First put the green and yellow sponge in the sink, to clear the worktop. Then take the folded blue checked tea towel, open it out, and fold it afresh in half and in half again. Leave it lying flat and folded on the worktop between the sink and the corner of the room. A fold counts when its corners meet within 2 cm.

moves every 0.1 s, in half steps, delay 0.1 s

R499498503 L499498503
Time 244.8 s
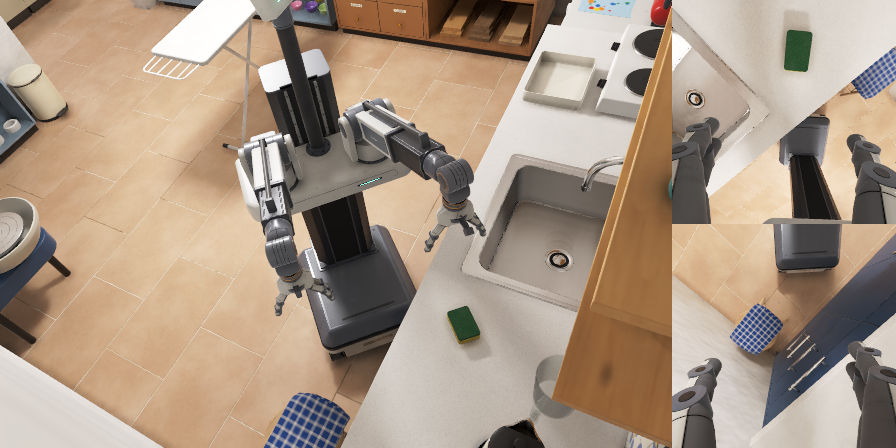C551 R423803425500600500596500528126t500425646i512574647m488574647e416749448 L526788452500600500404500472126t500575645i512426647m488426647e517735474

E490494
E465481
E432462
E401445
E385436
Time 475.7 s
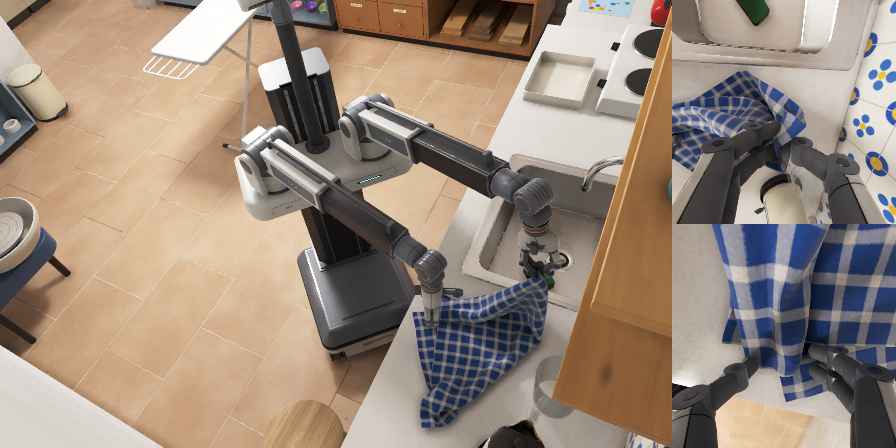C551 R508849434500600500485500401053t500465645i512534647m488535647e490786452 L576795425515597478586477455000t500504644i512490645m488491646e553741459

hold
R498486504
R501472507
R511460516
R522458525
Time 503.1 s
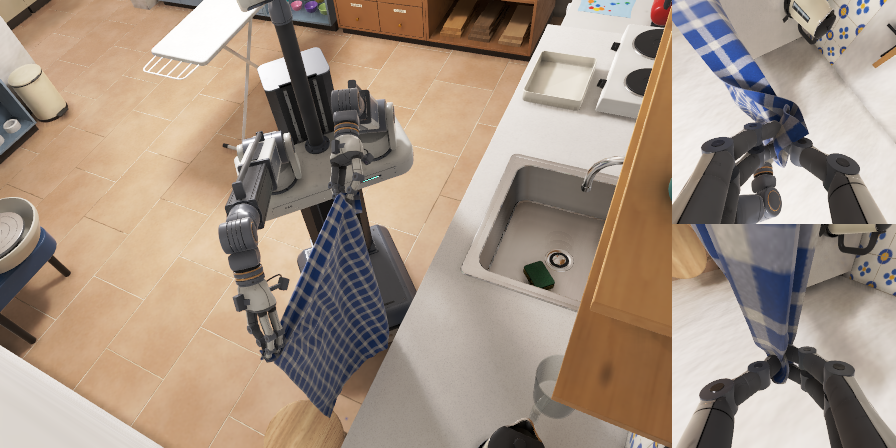C551 R420743365510576436575452455000t500489645i512505647m488507648e410708426 L464726445494536407575440472000t500503644i512490645m488491647e469721520

hold
hold
hold
R499498502
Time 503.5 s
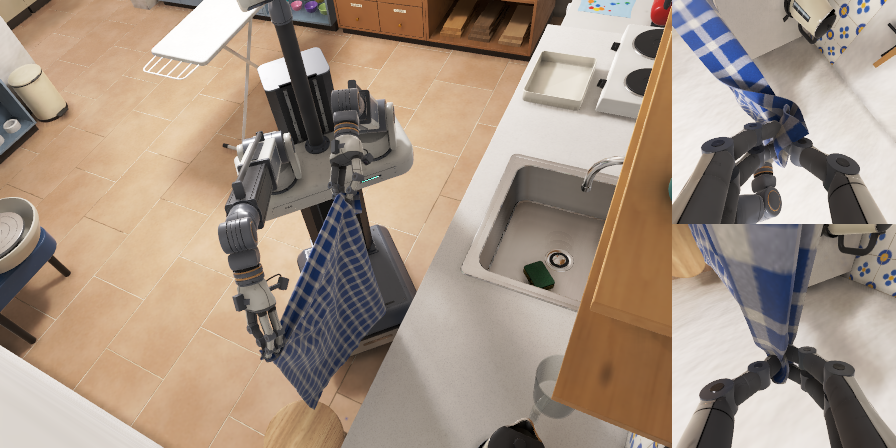C551 R420742365510576435575452455000t500489645i512505647m488507648e410708426 L464725445494536407575440472000t500503644i512490645m488491647e469721520

hold
hold
R504508506504500500500 L509508510508498501500
R510522513508500501500 L513520515516496503500
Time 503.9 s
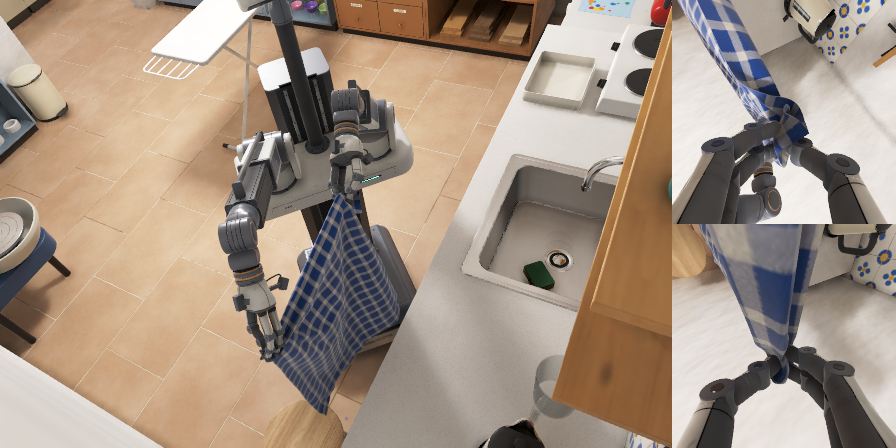C551 R420743365510576436575452455000t500489645i512505647m488507648e410708426 L464726445494536407575440472000t500503644i512490645m488491647e469721520

R516536518514500502500 L519534522526492505500
R520548524519500502500 L524546526532490506500
R524552526522500501500 L525552528536488507500
R525554528522500501500 L523554528536488507500
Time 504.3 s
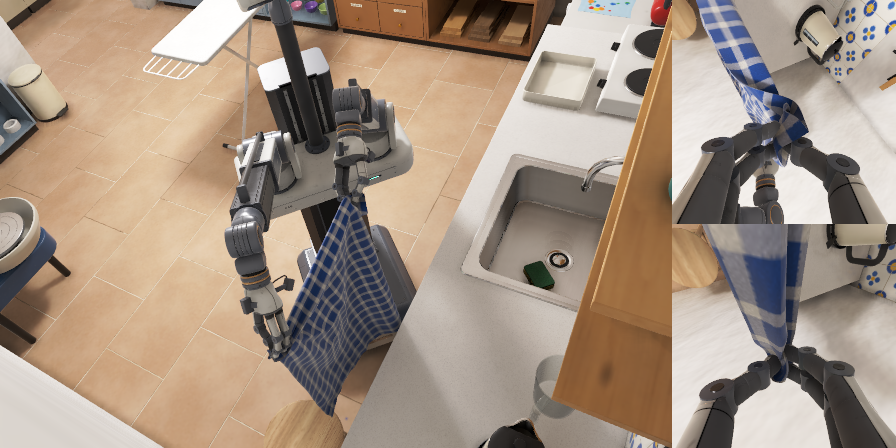C551 R423749368509581442576457451000t500489645i512505647m488507648e413711425 L467733448496550413578447466000t500503644i512490645m488491646e470720519

R523554528523500502500 L523552528536488507500
R523554528523500503500 L523552528537488506500
R524552526523500503500 L521552527539490506500
R525552528522498501500 L521554527538490508500
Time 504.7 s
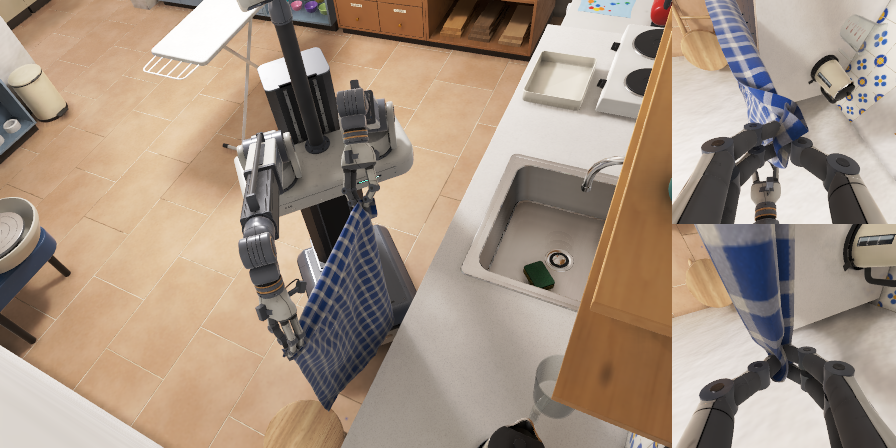C551 R427761373508589456576466445000t500489645i512505647m488507648e417717423 L472745454500570429583460461000t500503644i512490645m488491646e472719516

R524558530522498501500 L525560528536488507500
R527566534519500502500 L527566532535486505500
R531576538518500504500 L529576537535486505500
R532584541516500503500 L530582540532486506500
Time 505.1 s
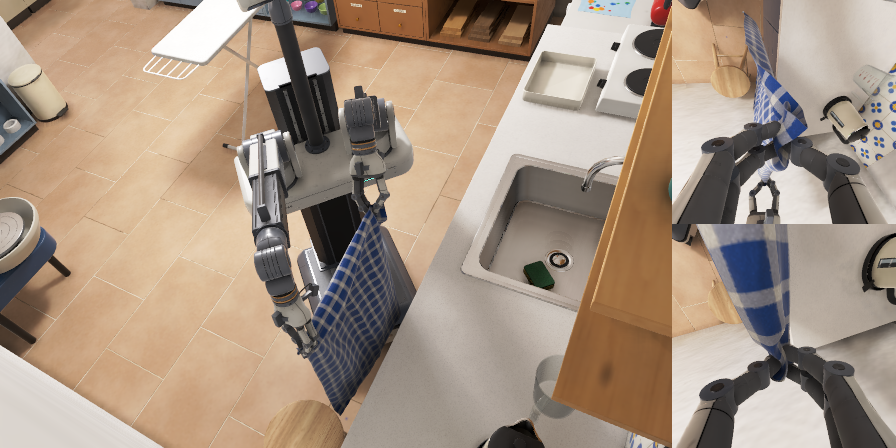C551 R433776380507595471577476441000t500488646i512505647m488507648e424728421 L478760461502588452589476460000t500503644i512490645m488492646e476723509

R531586543516500503500 L531586543532484506500
R531586543516500503500 L531588543533484504500
R532586541515500505500 L532588541533486504500
R534588541515500505500 L532588541532486506500
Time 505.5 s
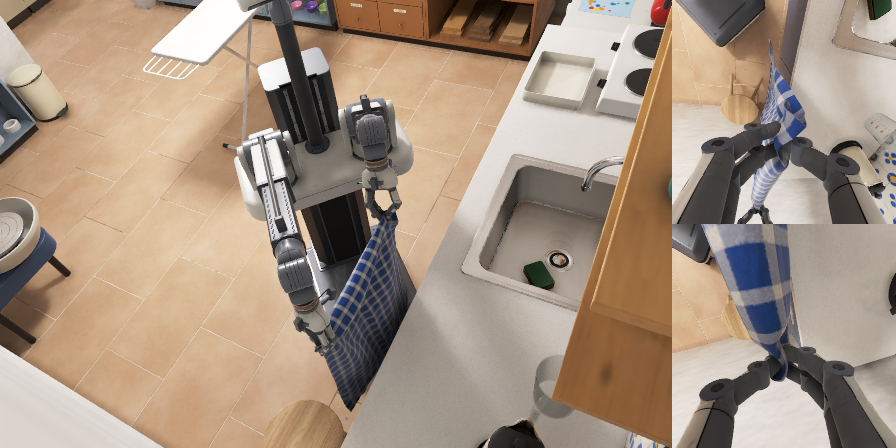C551 R439792388505598480577484439000t500488646i512505647m488507648e428739423 L483776468502596471593487465000t500503644i512490645m488492646e480732507

R533588543516500503500 L532586541532484506500
R531586543516500503500 L532584541531484503500
R529578539516500503500 L529580537529486504500
R527570534514500502500 L527572534527488503500
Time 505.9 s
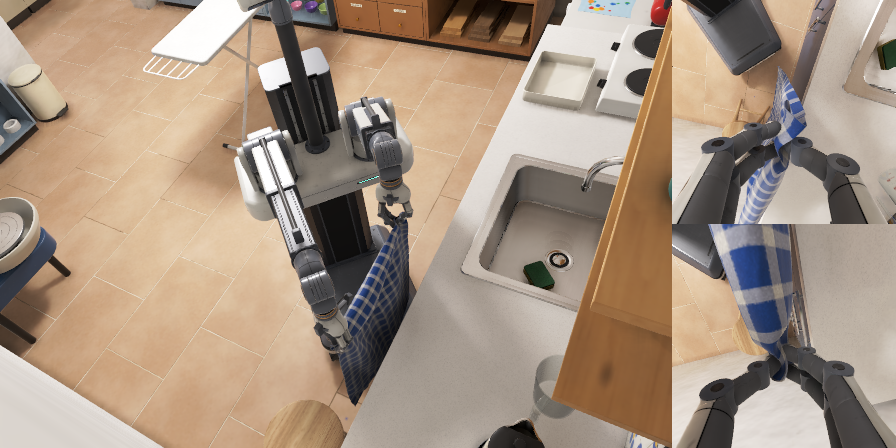C551 R446813398501600493578494437000t500488646i512504647m488507648e437758425 L491797478500600496597499475000t500503644i512490645m488492646e487748503

R521554527510500502500 L521556527521490503500
R515540520508500501500 L515538520514494502500
R508518512 L508518512508496501500
hold
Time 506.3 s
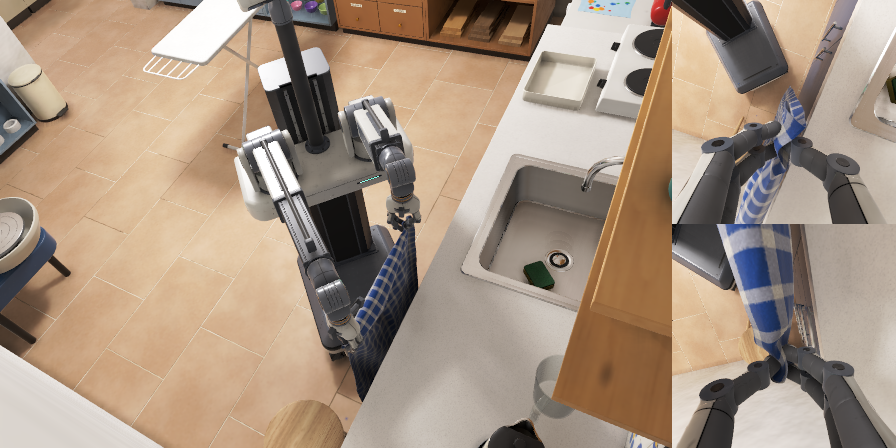C551 R450824402500600499578499437000t500488646i512504647m488507648e440764426 L495808483498600509598504481000t500503644i512490645m488492646e491754501

hold
hold
hold
L499498502
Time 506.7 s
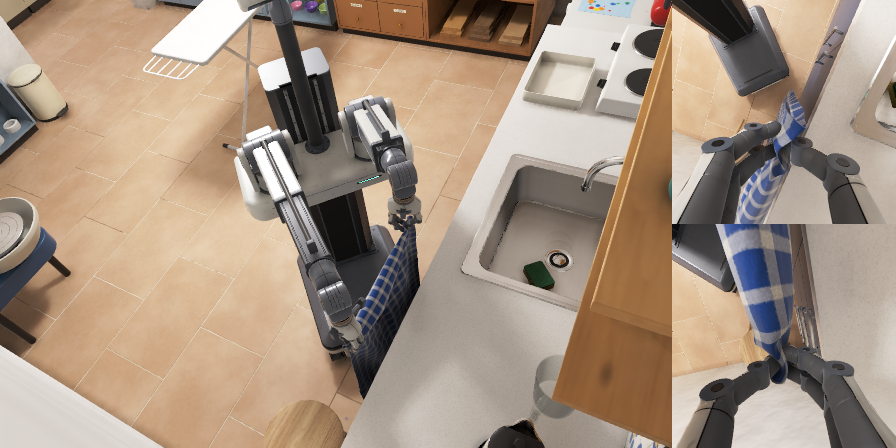C551 R451824403500600500578500437000t500488646i512504647m488507648e441765426 L495809483497599510598504481000t500503644i512490645m488492646e491755501

hold
L501498503
R499498502
hold
